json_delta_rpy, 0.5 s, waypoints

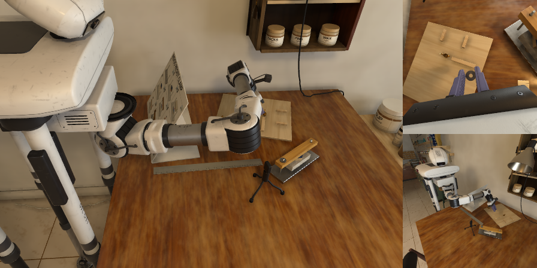R 737 302 926, 49 15 -86, 27 -96 -1, 23. Base. Camera 444 -659 1616, 4 76 -65, 100 -5 0

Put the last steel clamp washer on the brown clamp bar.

{"arm": {"position": {"x": 149.8, "y": -130.4, "z": 5.9}, "rotation": {"roll": -0.2, "pitch": 0.2, "yaw": -0.1}, "grip": 0.18}, "base": {"forward": -0.2, "left": 0.1, "turn_left": 0.0}}
